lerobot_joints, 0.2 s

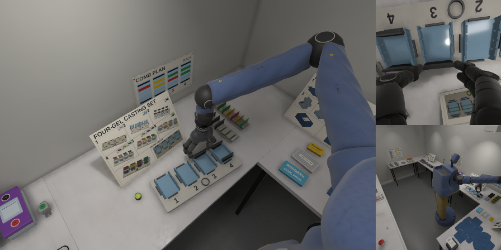R joints 103 44 -122 117 -67 -1 80, 648 -254 77, -2 -1 -100, 16 99 -2, 75, tips 0 -46 177, 15 45 179, -15 57 178. Torso joints 732. Base. Camera 196 169 1001, 51 -38 -77, -55 -83 5
{"j1.pos": 103.3, "j2.pos": 43.6, "j3.pos": -122.0, "j4.pos": 117.3, "j5.pos": -66.7, "j6.pos": -1.3, "j7.pos": 79.8, "grip.pos": 49, "thumb_x.pos": 0.0, "thumb_y.pos": -46.0, "thumb_z.pos": 177.2, "index_x.pos": 15.2, "index_y.pos": 45.0, "index_z.pos": 178.6, "middle_x.pos": -15.2, "middle_y.pos": 57.4, "middle_z.pos": 178.1, "t1.pos": 731.8, "forward.pos": 0.0, "left.pos": 0.0, "turn_left.pos": 0.0}

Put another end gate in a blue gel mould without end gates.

{"j1.pos": 102.7, "j2.pos": 44.1, "j3.pos": -121.9, "j4.pos": 117.1, "j5.pos": -65.9, "j6.pos": -1.4, "j7.pos": 79.0, "grip.pos": 39, "thumb_x.pos": 0.0, "thumb_y.pos": -35.6, "thumb_z.pos": 176.0, "index_x.pos": 15.2, "index_y.pos": 31.0, "index_z.pos": 176.6, "middle_x.pos": -15.2, "middle_y.pos": 58.0, "middle_z.pos": 178.0, "t1.pos": 731.9, "forward.pos": -0.1, "left.pos": 0.0, "turn_left.pos": 0.0}
